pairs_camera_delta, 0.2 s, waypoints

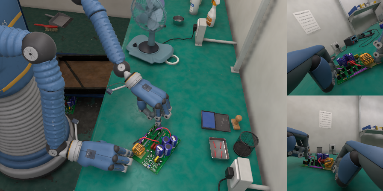R -61 265 1092, 70 28 65, 68 2 -74, 0, tips 37 71 129, 33 70 196, 11 70 120, -19 64 107. L 73 133 1180, 29 83 47, -77 -9 64, 0, tips 36 -69 129, 32 -76 198, 11 -70 120, -19 -65 106. Camera 1007, 5 -67 -74

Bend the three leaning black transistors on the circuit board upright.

R: position x=-3 y=+3 z=+6 rotation rx=+0.1 ry=-0.7 rz=+0.4 thumb thumb_x=+1 thumb_y=+0 thumb_z=+0 index index_x=+2 index_y=-11 index_z=-5 middle middle_x=+0 middle_y=+0 middle_z=+0 ring ring_x=+0 ring_y=+0 ring_z=+0 | L: position x=+0 y=+0 z=+0 thumb thumb_x=+0 thumb_y=-1 thumb_z=-1 index index_x=-1 index_y=-1 index_z=+0 middle middle_x=+0 middle_y=+0 middle_z=+0 ring ring_x=+0 ring_y=+0 ring_z=+0
